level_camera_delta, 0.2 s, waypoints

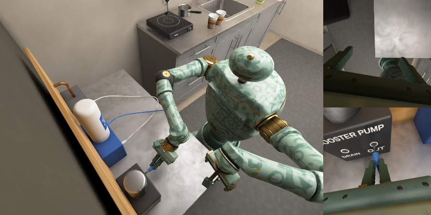R -23 785 243, -54 71 -46, -64 0 76, 11. L 229 673 179, 10 99 5, -45 0 89, 110. Base. Camera 869, 1 80 60, 100 -2 0

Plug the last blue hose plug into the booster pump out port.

R499500499500500500489 L500500500 B500500500
